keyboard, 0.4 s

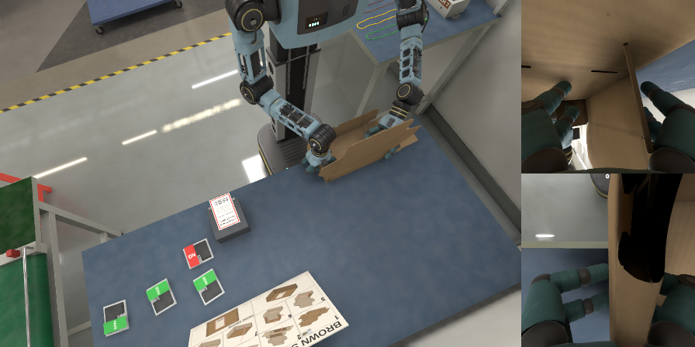R 147 1012 461, 2 100 0, 92 -2 39, 4, tips 19 -4 107, 19 16 106, -19 16 106, -19 -4 106. L 374 973 507, -44 60 -66, 76 -14 -63, 83, tips 19 47 131, 19 -52 131, -19 -47 131, -19 47 131. Base. Camera 1811, -6 92 40, 100 7 0

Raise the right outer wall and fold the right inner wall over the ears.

R> x4 thumb 0 2 0 ring 0 2 0 L> r5 s1 x3 thumb -1 1 1 index 0 11 2 ring 0 -1 1
